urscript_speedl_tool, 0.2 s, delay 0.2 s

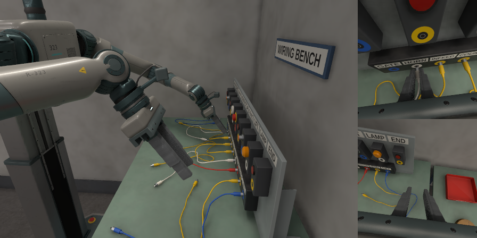R 5 286 408, 57 82 -6, -11 0 -99, 34. L 230 525 1083, 57 82 -6, -11 0 -99, 13. Base. Camera 607, -1 38 92, 100 3 0

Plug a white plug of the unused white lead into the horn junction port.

speedl(in_tool([-0.001, 0.001, -0.002, 0.00, 0.00, 0.00]), a=5) # right
rq_move(187) # right
speedl(in_tool([0.026, 0.000, 0.017, 0.00, 0.00, 0.00]), a=5) # left
rq_move(254) # left
set_base([0.000, 0.000, 0.00])
